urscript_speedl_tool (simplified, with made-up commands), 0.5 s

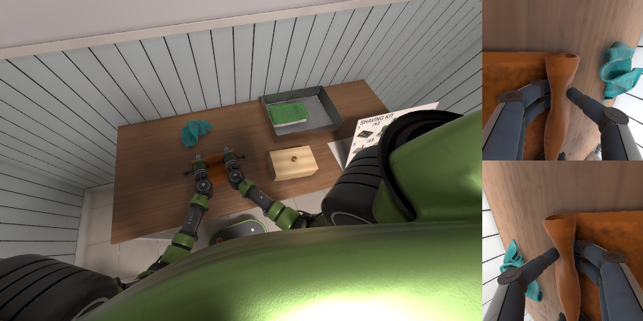R -77 848 438, -19 77 61, 23 64 -73, 9, tips 0 -13 145, 12 13 146, -12 13 147. L -218 848 393, -20 76 61, -24 -64 73, 10, tips 0 14 145, 12 -13 146, -12 -13 146. Base. Camera 875, 0 90 43, 100 0 0

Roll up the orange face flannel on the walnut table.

right: speedl(in_tool([-0.001, 0.001, 0.000, 0.00, 0.00, 0.00]), a=5)
right: rq_move(238)
right: set_thumb([0.000, 0.000, 0.000])
right: set_index([0.000, 0.000, 0.000])
right: set_middle([0.000, 0.000, 0.000])
left: speedl(in_tool([-0.001, 0.001, 0.000, 0.00, 0.00, 0.01]), a=5)
left: rq_move(235)
left: set_thumb([0.000, 0.000, 0.000])
left: set_index([0.000, 0.000, 0.000])
left: set_middle([0.000, 0.000, 0.000])
set_base([0.000, 0.000, 0.000])
